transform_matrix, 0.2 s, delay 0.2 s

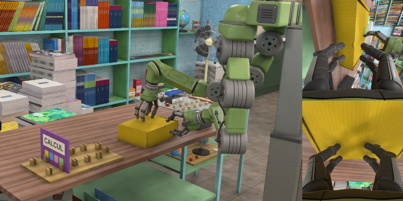R 607 -33 98, 19 0 -98, 6 100 1, 58, tips 18 -37 147, 18 37 147, -18 37 147, -18 -37 146. L 429 2 96, 90 -5 -42, 42 -2 91, 38, tips 18 27 147, 18 -27 147, -18 -27 147, -18 28 146. Base. Camera -445 1568 675, 52 -82 -25, -84 -55 4
right matrix: -0.979 0.059 0.193 0.607 0.059 0.998 -0.005 -0.033 -0.193 0.007 -0.981 0.098; gripper: 0.058; thumb: 0.018 -0.037 0.147; index: 0.018 0.037 0.147; middle: -0.018 0.037 0.147; ring: -0.018 -0.037 0.146
left matrix: 0.053 0.422 0.905 0.429 0.999 -0.020 -0.049 0.002 -0.003 0.906 -0.423 0.096; gripper: 0.038; thumb: 0.018 0.027 0.147; index: 0.018 -0.027 0.147; middle: -0.018 -0.027 0.147; ring: -0.018 0.028 0.146
base: 0.000 0.000 0.000

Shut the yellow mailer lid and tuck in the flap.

right matrix: -0.978 0.028 0.207 0.603 0.022 0.999 -0.030 -0.036 -0.208 -0.025 -0.978 0.105; gripper: 0.064; thumb: 0.018 -0.039 0.147; index: 0.018 0.041 0.148; middle: -0.018 0.039 0.147; ring: -0.018 -0.039 0.147
left matrix: 0.053 0.423 0.905 0.430 0.999 -0.020 -0.049 0.002 -0.002 0.906 -0.423 0.096; gripper: 0.039; middle: -0.018 -0.028 0.146
